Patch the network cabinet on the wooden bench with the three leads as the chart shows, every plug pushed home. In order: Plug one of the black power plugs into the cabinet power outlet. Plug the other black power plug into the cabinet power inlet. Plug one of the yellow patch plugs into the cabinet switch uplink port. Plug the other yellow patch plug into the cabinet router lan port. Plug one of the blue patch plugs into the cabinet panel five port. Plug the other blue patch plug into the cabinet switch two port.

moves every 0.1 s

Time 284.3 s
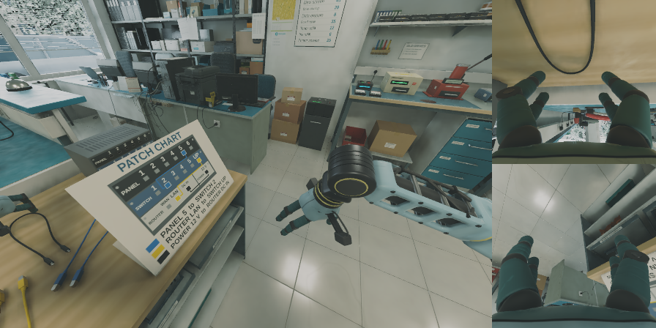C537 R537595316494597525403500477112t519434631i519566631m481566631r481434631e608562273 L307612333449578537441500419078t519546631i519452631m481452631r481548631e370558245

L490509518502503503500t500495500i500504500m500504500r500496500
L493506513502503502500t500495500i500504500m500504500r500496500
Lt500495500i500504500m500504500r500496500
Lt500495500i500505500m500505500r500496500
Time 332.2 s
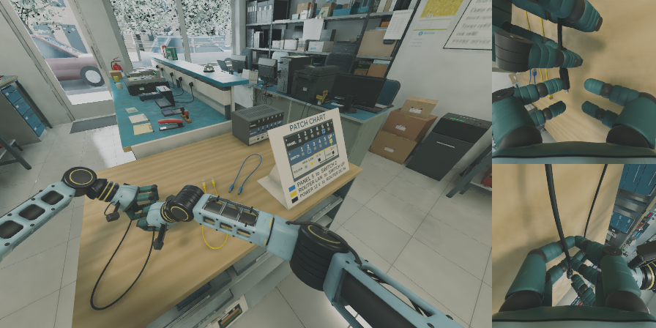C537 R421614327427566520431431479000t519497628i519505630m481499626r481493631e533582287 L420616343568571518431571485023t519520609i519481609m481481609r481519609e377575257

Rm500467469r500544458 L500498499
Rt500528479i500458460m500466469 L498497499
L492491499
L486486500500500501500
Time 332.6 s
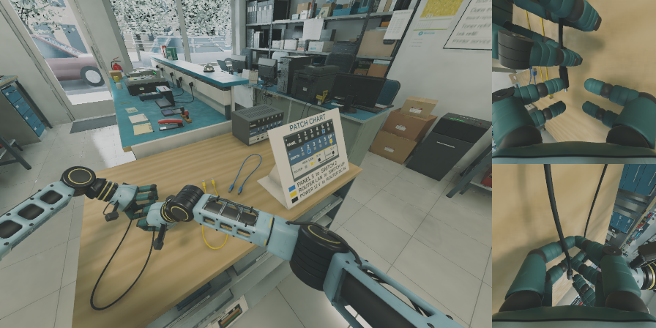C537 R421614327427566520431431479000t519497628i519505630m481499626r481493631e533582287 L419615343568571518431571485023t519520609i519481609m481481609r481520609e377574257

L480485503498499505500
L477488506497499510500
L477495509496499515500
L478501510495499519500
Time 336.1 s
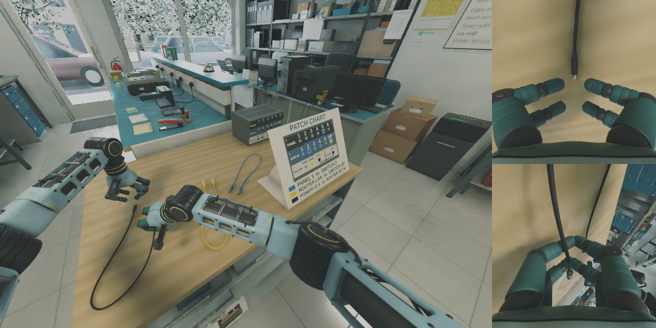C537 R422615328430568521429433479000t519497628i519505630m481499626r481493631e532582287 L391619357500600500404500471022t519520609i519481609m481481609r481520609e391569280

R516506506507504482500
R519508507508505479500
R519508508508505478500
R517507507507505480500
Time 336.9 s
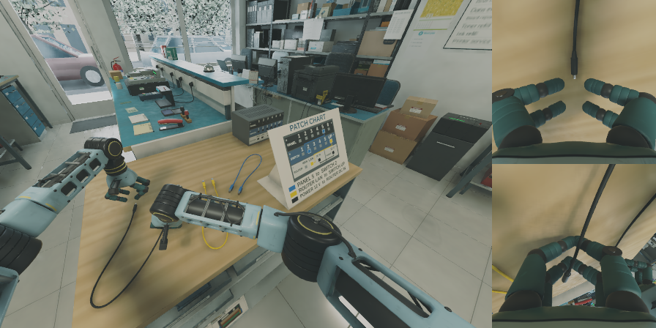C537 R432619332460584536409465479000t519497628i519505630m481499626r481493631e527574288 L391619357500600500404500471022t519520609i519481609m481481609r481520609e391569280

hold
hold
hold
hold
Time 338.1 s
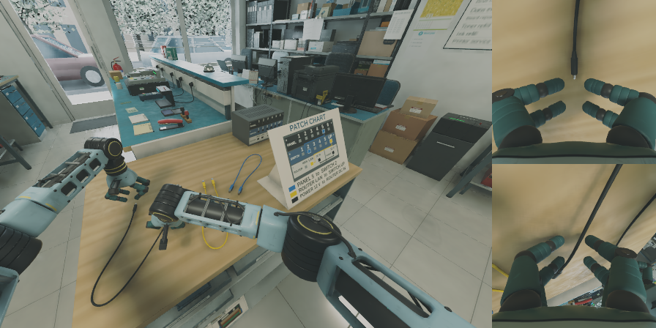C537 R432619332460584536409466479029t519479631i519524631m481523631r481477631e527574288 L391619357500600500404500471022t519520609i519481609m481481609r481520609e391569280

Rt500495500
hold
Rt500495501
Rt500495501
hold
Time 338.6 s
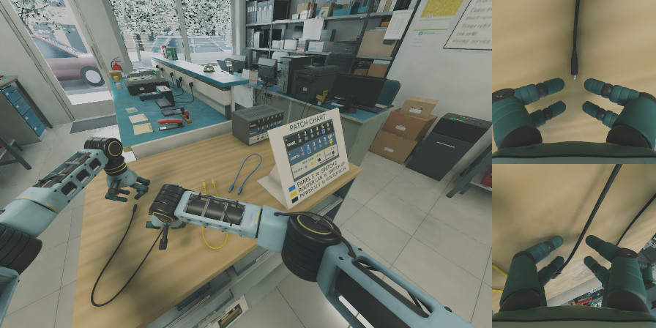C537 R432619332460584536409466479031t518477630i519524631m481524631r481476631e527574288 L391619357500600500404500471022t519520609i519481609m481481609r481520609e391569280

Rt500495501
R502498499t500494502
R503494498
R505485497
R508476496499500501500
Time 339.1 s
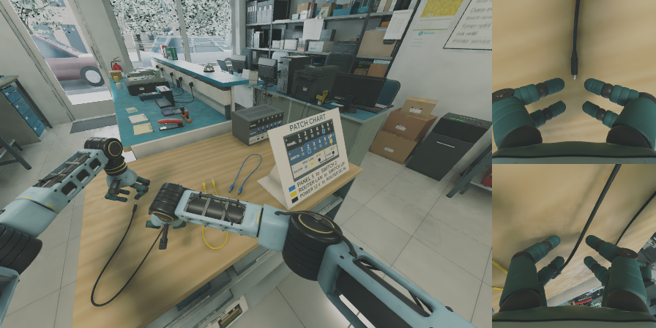C537 R432618332460584536409466479036t518472632i519524631m481524631r481476631e528573288 L391619357500600500404500471022t519520609i519481609m481481609r481520609e391569280

R512471495497499505500t500502499
R516470496495498511500t500504499e530500512
R521473498493498516500
R524474500491497519500
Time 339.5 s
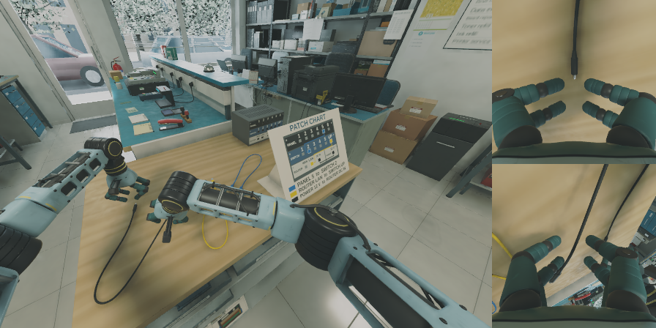C537 R436608331452582532413456479033t518475631i519524631m481524631r481476631e537573292 L391619357500600500404500471022t519520609i519481609m481481609r481520609e391569280

R525477501490497520500
R525478501490496520500
R521481500492497518500
R516485500494498514500
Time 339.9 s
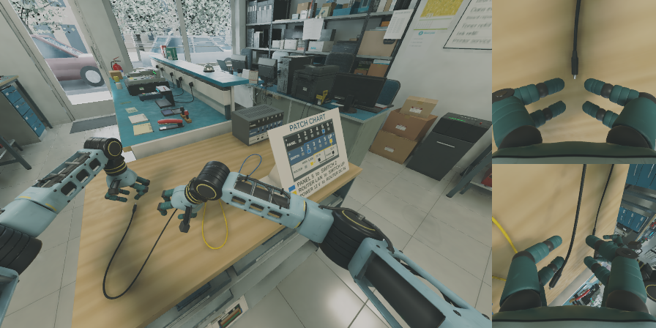C537 R444601331434572522425436482033t518475631i519524631m481524631r481476631e550579293 L391619357500600500404500471022t519520609i519481609m481481609r481520609e391569280

R511491500496499509500
R506495500498499505500
hold
hold
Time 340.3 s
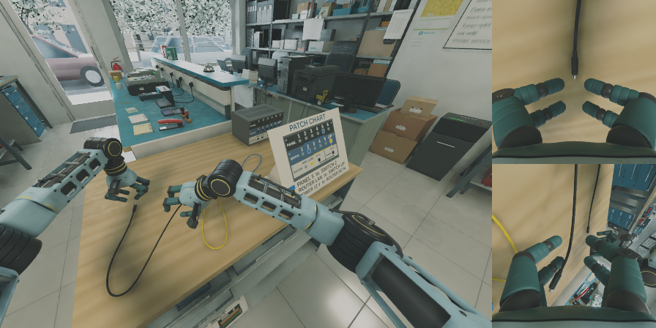C537 R446598331428567518431430484033t518475631i519524631m481524631r481476631e554581292 L391619357500600500404500471022t519520609i519481609m481481609r481520609e391569280

hold
hold
R499503499501500497500t500492500i500509500m500509500r500491500
R498508500503500493500
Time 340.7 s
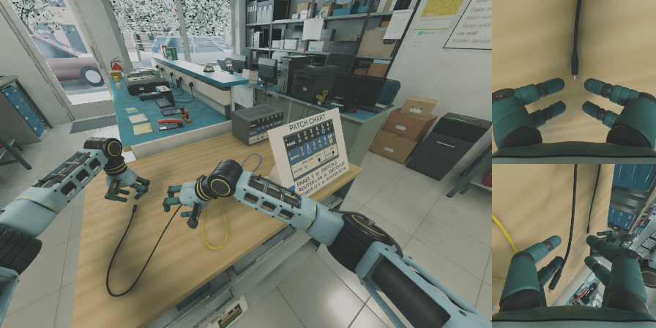C537 R446599331429568519430431483039t518472631i519527631m481527631r481473631e554581292 L391619357500600500404500471022t519520609i519481609m481481609r481520609e391569280

R495514501505501488500
R494519502506502484500t500497500
R493522502507502481500m500502500
R492523503508502480500
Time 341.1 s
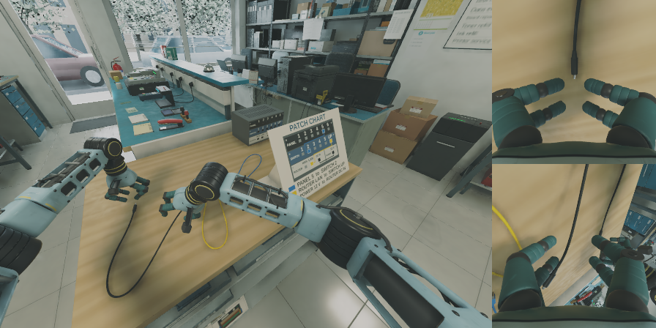C537 R444606332442578524419445480049t518467631i519533631m481532631r481467631e548578293 L391619357500600500404500471022t519520609i519481609m481481609r481520609e391569280

R492523503509502480500
R492523503509502481500
R493523503508502481500
R493523503508502481500
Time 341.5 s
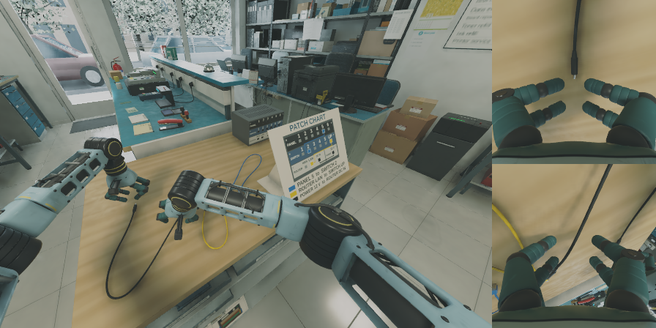C537 R441614334461586533408467478050t518467631i519533631m481533631r481467631e537573292 L391619357500600500404500471022t519520609i519481609m481481609r481520609e391569280

R494519502507502483500
R495515501506502487500
R498508500504501492500
hold
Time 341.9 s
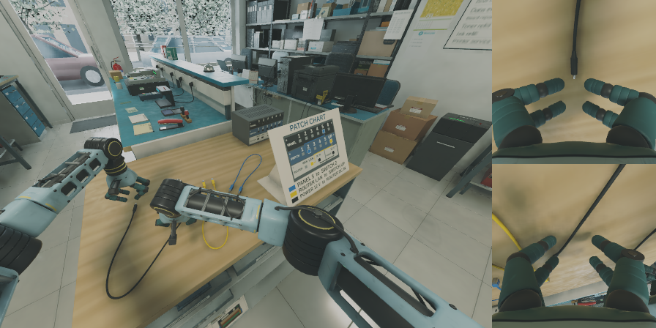C537 R440619335474589539404482478049t518467631i519533631m481533631r481467631e527571289 L391619357500600500404500471022t519520609i519481609m481481609r481520609e391569280

R501500499
hold
Rt500499500
hold
R501497499t500512500i500488500m500488500r500512500 L504499498500501500500
R501493499 L509499498500503500500
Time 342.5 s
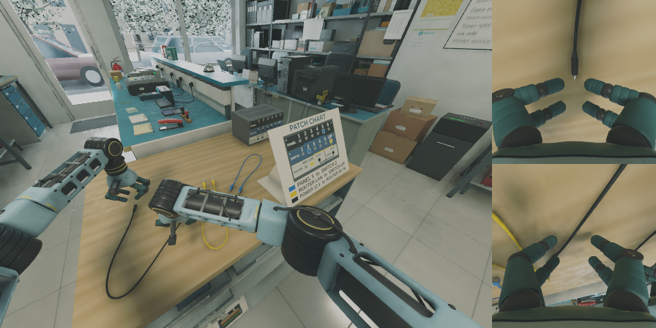C537 R440619335475589539404483478040t518472631i519529631m481528631r481471631e526570289 L392619357500600500404500472022t519520609i519481609m481481609r481520609e391569280

R503486499500501501500t500512500i500488500m500488500r500512500 L519499498500507500500e501498502
R508480499499503503500t500509497i500486496m500486496r500514496 L531498499500512500500
R515478499497506507500t500502500i500497500m500497500r500503500 L542498499500515500500
R523479499495509512500e534502513 L549498499500517500500
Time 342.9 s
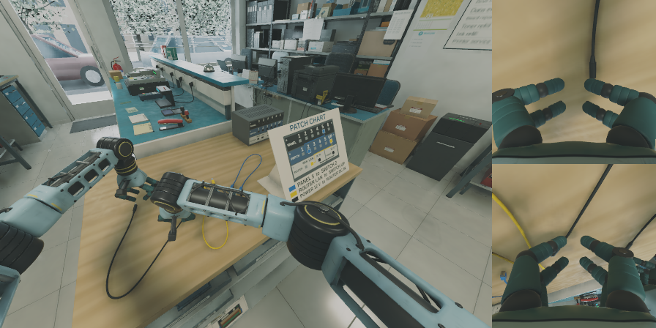C537 R442613335472588538404478482019t518482630i519517630m481517630r481483630e530569291 L402619357500600500401500485022t519520609i519481609m481481609r481520609e392569280

R530482499495512515500 L552498499500518500500
R533484498495513517500 L552499498500519500500
R534486497495514518500 L552499498500519500500
R534486497496514519500 L552499498500519499500
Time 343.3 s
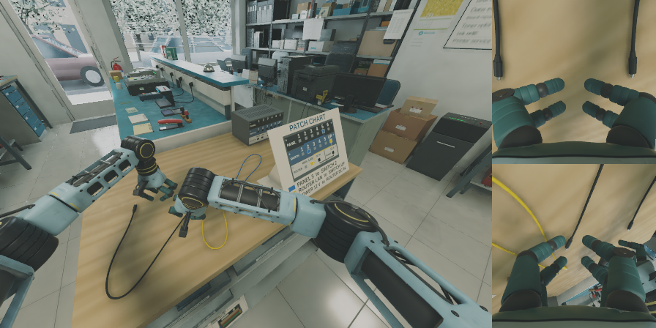C537 R452608334461584539409459498023t518480631i519519631m481519631r481481631e545573294 L419619356499600500400499506022t519520609i519481609m481481609r481520609e395571283

R534486498497514519500 L552498499500519499500
R535486498498514519500 L552498499500519499500
R534487497499514519500 L552498499500519500500
R533487497500514519500 L550499499500518500500
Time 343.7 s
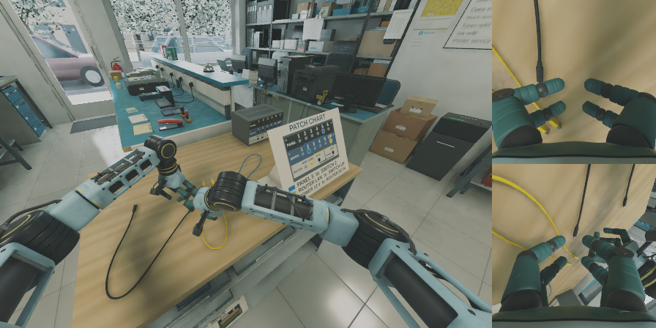C537 R463603334451575545421440512023t518480631i519519631m481519631r481481631e561579293 L436618356500600500404500528022t519520609i519481609m481481609r481520609e401572287

R529489497501512516500 L544499498500516500500
R522492498501509512500 L534499498500512500500
R514495499501506508500 L522499498500508499500
hold
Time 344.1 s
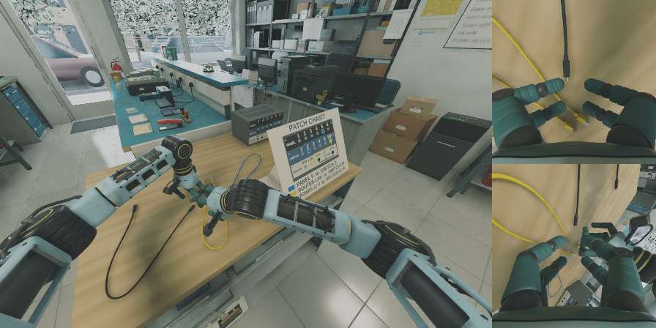C537 R469600334446567551432430519023t518480631i519519631m481519631r481481631e570584289 L446618356500600500409500541022t519520609i519481609m481481609r481520609e406573291

hold
R501499499
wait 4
L500499499
hold
hold
L502504499
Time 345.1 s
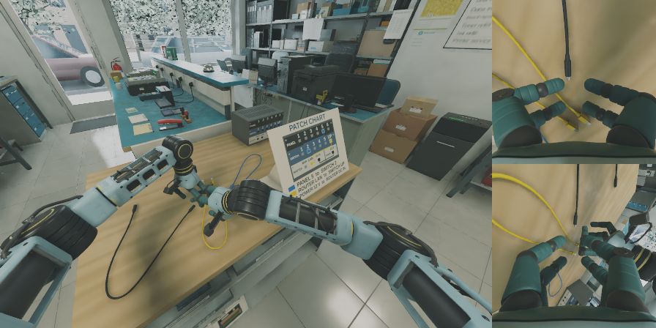C537 R470600334445566551432429520023t518480631i519519631m481519631r481481631e571584289 L446618356500600500409501541022t519520609i519481609m481481609r481520609e407573291

L504510499501499501500
L507517499
L508521499
L507521499
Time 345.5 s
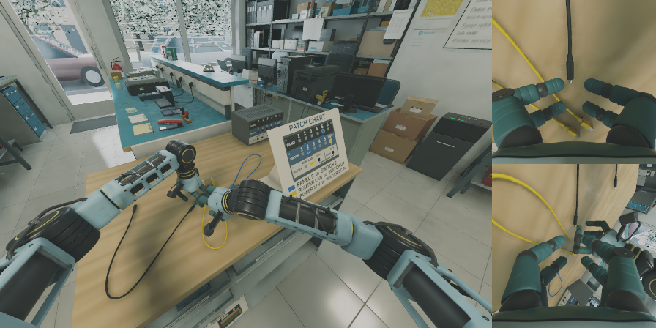C537 R470600334445566551432429520023t518480631i519519631m481519631r481481631e571584289 L448623356500600500409500541022t519520609i519481609m481481609r481520609e408574291

L504518499
L502514499
L501510499
hold
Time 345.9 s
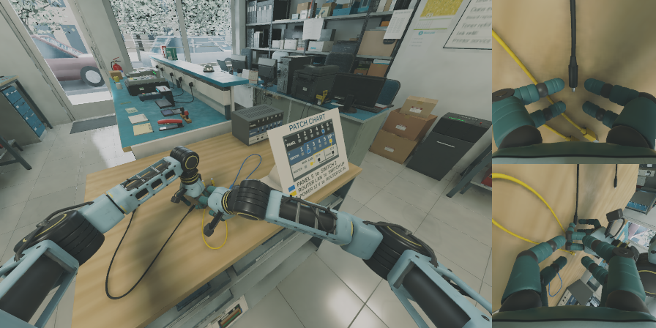C537 R470600334445566551432429520023t518480631i519519631m481519631r481481631e571584289 L449629356500600500409500541022t519520609i519481609m481481609r481520609e409577290

hold
Lt500500501i500499501m500499501
hold
Lr500500501
hold
Lt500495501i500504501m500504501r500495501
Lt500495500r500495500
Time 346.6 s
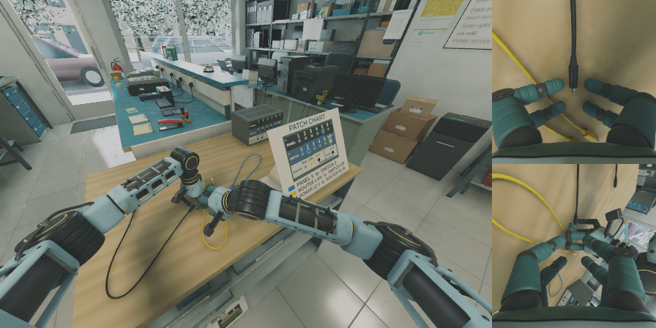C537 R470600334445566551432429520023t518480631i519519631m481519631r481481631e571584289 L449629356500600501409499541021t519519609i519481609m481481609r481519609e409577291

Lt500495500i500505500m500505500r500495500
Lt500495500i500505500m500505500r500495500
L499502499t500495500i500505500m500505500r500495500
Lt500495500i500505500m500505500r500495500
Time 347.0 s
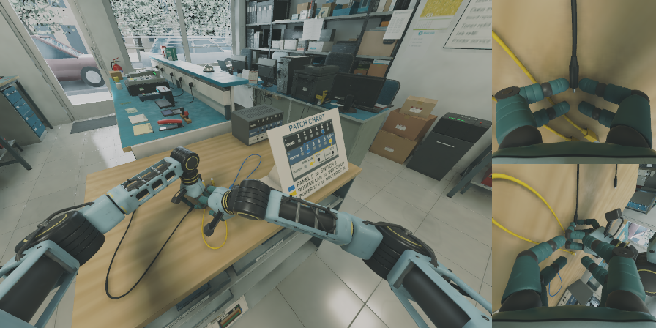C537 R470600334445566551432429520023t518480631i519519631m481519631r481481631e571584289 L449629356500600501409499541009t519512609i519487609m481487609r481513609e409577291

Lt500495500i500502500m500505500r500495500
Lt500501500i500499500m500505500r500495500
Lm500505500r500495500
Lm500505500r500495500
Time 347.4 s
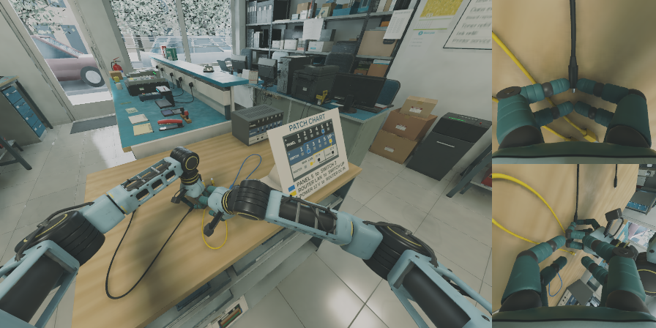C537 R470600334445566551432429520023t518480631i519519631m481519631r481481631e571584289 L449629356500600500409500541007t519511608i519487608m481493609r481507609e409577291

Lt500498500i500502500m500500499r500500499
Lt500496498i500504498m500502497r500498497
Lt500495498i500506497m500503496r500497496
hold
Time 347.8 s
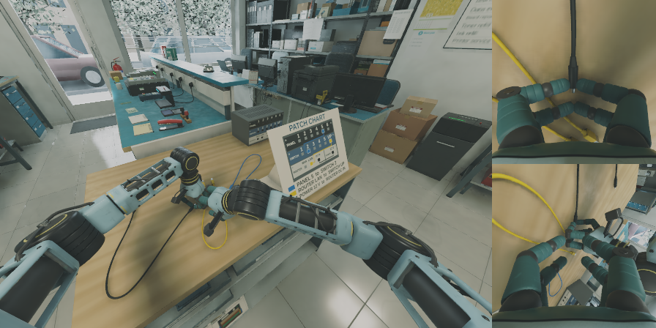C537 R470600334445566551432429520023t518480631i519519631m481519631r481481631e571584289 L449629356500600500409500541006t519510608i519488608m481494607r481507607e409577291

Lm500503498r500497498
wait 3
L500497498500500499500
L499493498499500498500
L496487497498499494500
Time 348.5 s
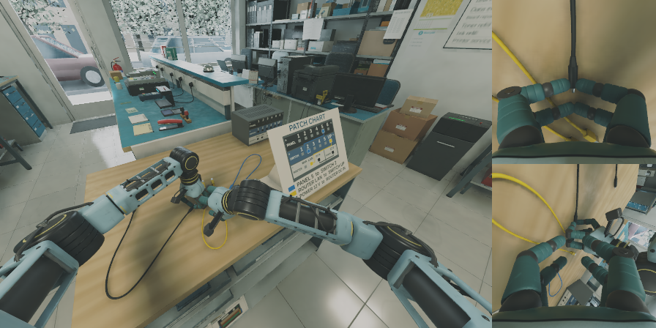C537 R470600334445566551432429520023t518480631i519519631m481519631r481481631e571584289 L449628356500600500409500541005t519509608i519488608m481494607r481506607e409577290

L493483496496498489500
L490484495494496484500
R499500498 L488486494492496480500
R494501498 L486488494491496478500
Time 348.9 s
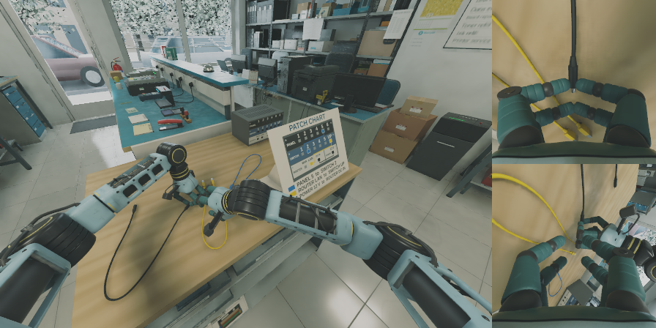C537 R470600334445566551432429520023t518480631i519519631m481519631r481481631e571584289 L447624355513599496408514538005t519509608i519488608m481494607r481506607e405576289

R486503498 L486489494491496476500
R472506497e475499506 L486489493491495476500e489500493
R459508495 L486490493492495476500
R450510494 L486489493492495476500
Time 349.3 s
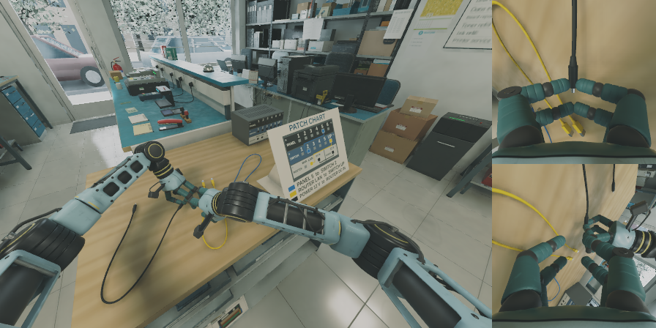C537 R462602333445567551432429520023t518480631i519519631m481519631r481481631e564584290 L442620353542590486415544529005t519509608i519488608m481494607r481506607e401576286

R445511493 L487490493493496476500
R445511493 L488491493494496479500
R447511493 L491492494495497482500
R458508494 L495494495496498488500
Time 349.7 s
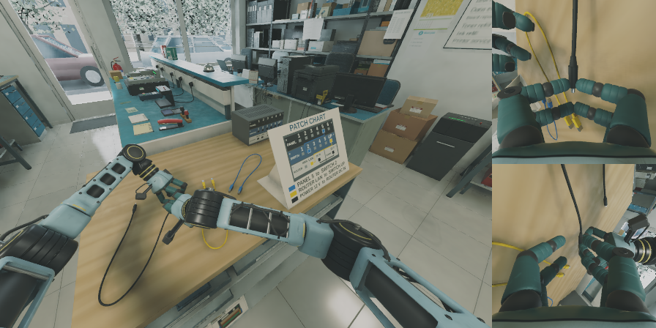C537 R444606332446567551432430520023t518481631i519520631m481519631r481481631e548584290 L439616351564575482428566521005t519509608i519488608m481494607r481506607e399578284

R470505496 L498497497
R484502497
hold
hold
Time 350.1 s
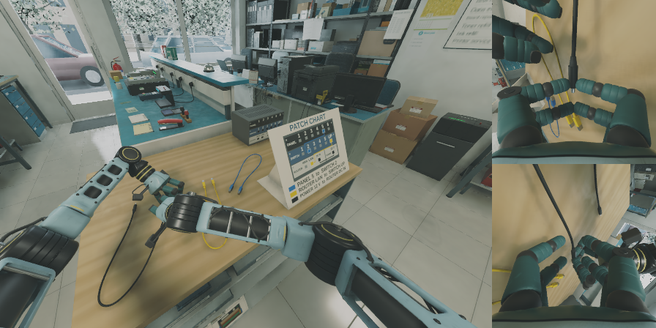C537 R436607331446567551432429520023t518481631i519519631m481519631r481481631e540584289 L438616350568571481432571519005t519509608i519488608m481494607r481506607e400578284

hold
hold
R499502501501500499500
R498505503502499499500
R495509505503498498500
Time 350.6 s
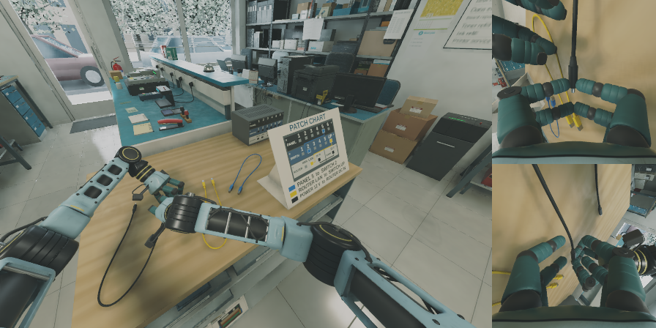C537 R435608332446566552431430519023t518481631i519520631m481519631r481481631e539584289 L438616350568571481432571519005t519509608i519488608m481494607r481506607e400578284

R494512507503498498500
R493512508
R493511507
R494508505
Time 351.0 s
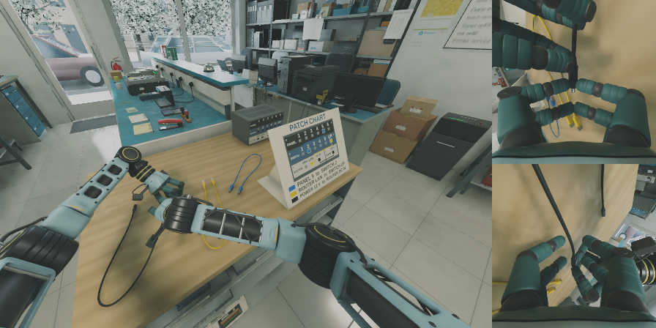C537 R432612335446566552430431516023t518481631i519519631m481519631r481481631e537583288 L438616350568571481432571519005t519509608i519488608m481494607r481506607e400578284

R496506504501500500500
R498503502
hold
hold
hold
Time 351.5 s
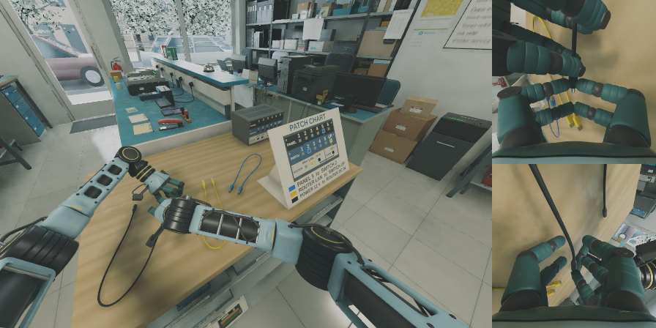C537 R431614336446566553430430516023t518481631i519520631m481519631r481481631e535584287 L438616350568571481432571519005t519509608i519488608m481494607r481506607e400578284

Rt500505500i500495500m500495500r500505500
hold
R501499498t500506500m500495500r500506500
Rt500506500i500495500m500495500r500506500
Rt500506500i500495500m500495500r500506500
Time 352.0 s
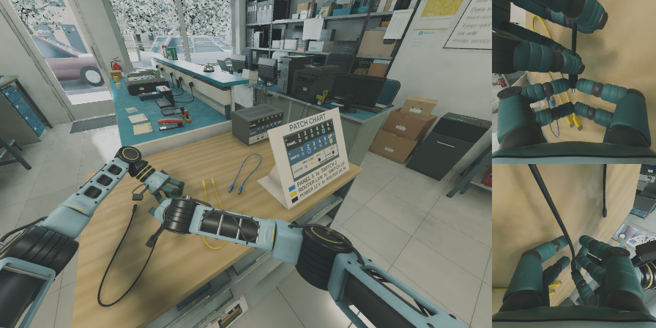C537 R431614336446566553430430516012t518487631i519515631m481514631r481486631e535584287 L438616350568571481432571519005t519509608i519488608m481494607r481506607e400578284

Rt500506500i500495500m500495500r500506500
Rt500506500i500495500m500495500r500506500
Rt500505500i500495500m500499500r500501500
Ri500495500r500500499
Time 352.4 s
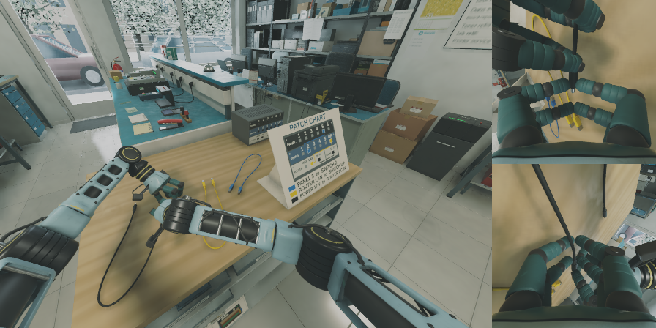C537 R431614335446566553430430516000t518494631i519509631m481511632r481490632e535584287 L438616350568571481432571519005t519509608i519488608m481494607r481506607e400578284

Rt500504500i500495500m500500499
Rt500506499i500494500
Ri500494499
Rt500505499i500492499
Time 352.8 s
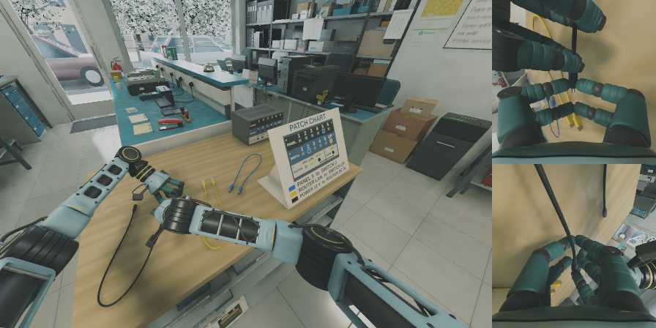C537 R431614336446566553430430516000t518496632i519508633m481512631r481489631e535584287 L438616350568571481432571519005t519509608i519488608m481494607r481506607e400578284

Rt500506497i500491496m500493498r500507498
Rt500512494i500482491m500485494r500515494
Rt500518490i500474484m500477488r500523488
Rt500519489i500473483m500476487r500524487
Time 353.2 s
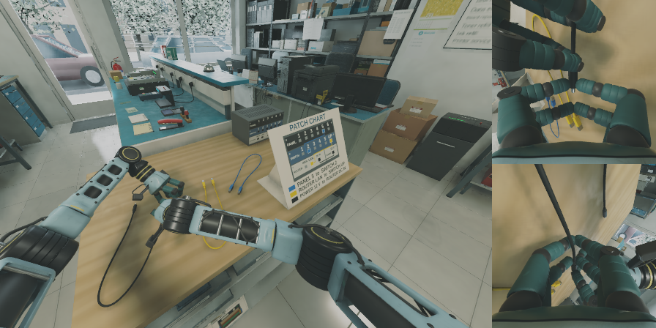C537 R431614335446566553430430516000t518497632i519507632m481509631r481491631e535584287 L438616350568571481432571519005t519509608i519488608m481494607r481506607e400578284

Rt500516491i500476486m500479489r500521489 Lt500498500i500506496
Rt500516491
Rt500517491i500475486r500521489
Ri500475485m500478489r500522488
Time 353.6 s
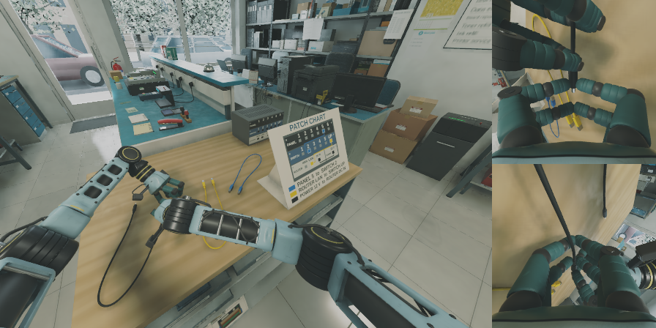C537 R431614335446566553430430516000t518497632i519507632m481509631r481491631e535584287 L438616350568571481432571519005t519510609i519488608m481494607r481506607e400578284

Ri500474485
Rt500517490i500474484m500478488r500523487 Lt500498499i500504498m500502499r500498499
Rt500518490m500477487 Lt500499500i500501500m500501500r500499500
Ri500473484 Lt500502500i500498500m500498500r500502500
Lt500504500i500496500m500496500r500504500
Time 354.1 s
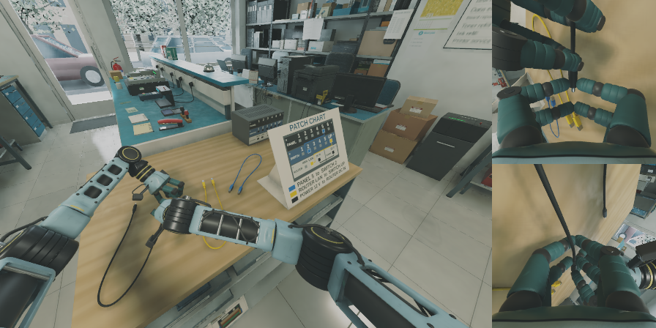C537 R431614335446566553430430516000t518497632i519507632m481509631r481491631e535584287 L438616350568571481432571519007t519511609i519487609m481493608r481507608e400578284

Lt500507500i500493500m500492500r500508500
Lt500509500i500490500m500489501r500511501
Li500494500
Lt500503500i500498500
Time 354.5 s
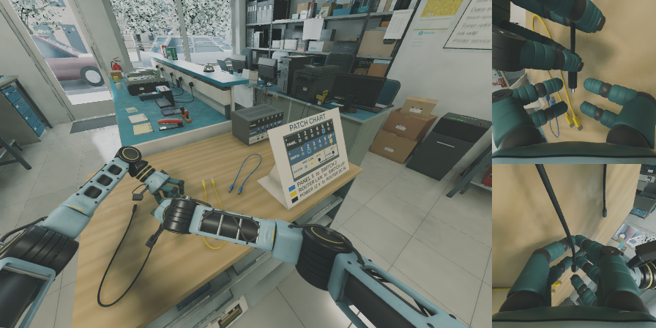C537 R431614336446566553430430516000t518497632i519507632m481509631r481491631e535584287 L438616350568571481432571519024t519520609i519479609m481483608r481517608e400578284

Li500501500m500497501
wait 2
Lr500501500
hold
L500498499
L498495501
L492489504
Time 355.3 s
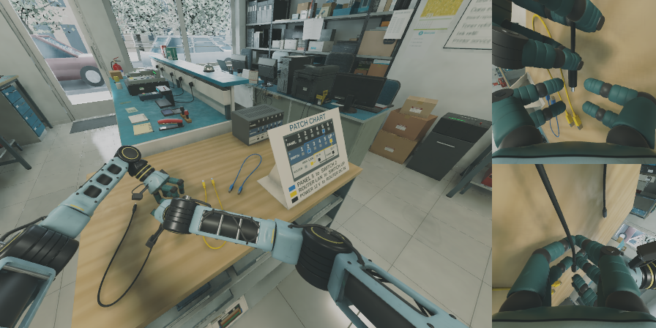C537 R431614336446566553430430516000t518497632i519507632m481509631r481491631e535584287 L437615351568571481432571519023t519519609i519480609m481481609r481520609e400578284

L485485507501499502500
L478485508502496505500
L472489507502493510500
L469495504503490514500
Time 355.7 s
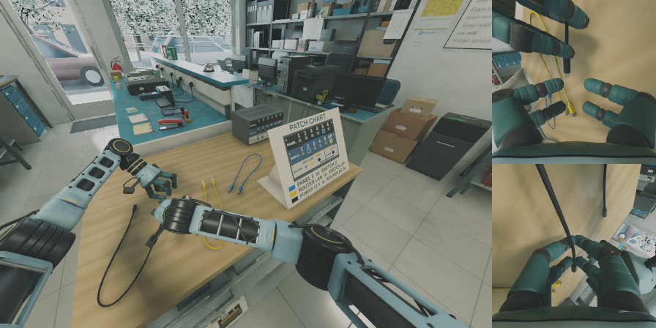C537 R431614335446566553430430516000t518497632i519507632m481509631r481491631e535584287 L430611354564575486427566517023t519519609i519480609m481481609r481520609e399574285

L467501502503488517500
L466504500503486519500
L466505500502486519500
L466505501501486520500
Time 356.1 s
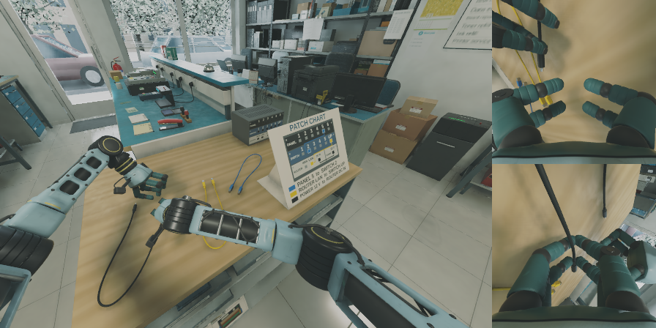C537 R431614336446566553430430516000t518497632i519507632m481509631r481491631e535584287 L418613355548587497413548506023t519519609i519480609m481481609r481520609e393573281

L467505501500486520500
L467506501500486520500
L467506501499486520500
L466506501499486520500
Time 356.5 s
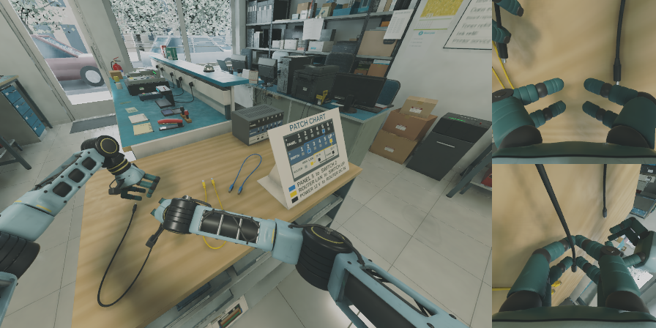C537 R431614336446566553430430516000t518497632i519507632m481509631r481491631e535584287 L406615356528596502404528491023t519519609i519480609m481481609r481520609e390571278

L467506501498486519500
L468505502497487519500e503492505
L471505501497488517500e504492507
L477504501497490514500
